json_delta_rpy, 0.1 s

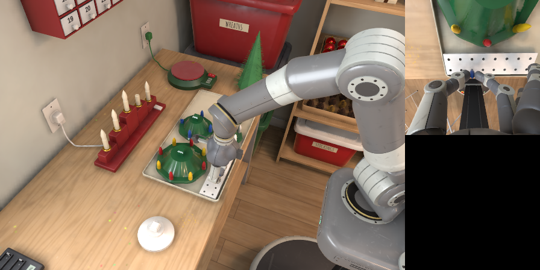R 496 13 55, 0 0 -100, -5 -100 0, 7, tips 0 -17 175, 30 119 162, 0 14 177, -30 119 162. Camera 322 626 896, 26 -65 -72, -92 -40 3

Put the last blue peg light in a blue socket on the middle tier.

{"arm": {"position": {"x": 2.3, "y": -1.8, "z": 5.5}, "grip": 0.00, "index": {"index_x": 0.0, "index_y": -2.4, "index_z": 1.9}, "ring": {"ring_x": 0.0, "ring_y": -2.4, "ring_z": 2.0}}}
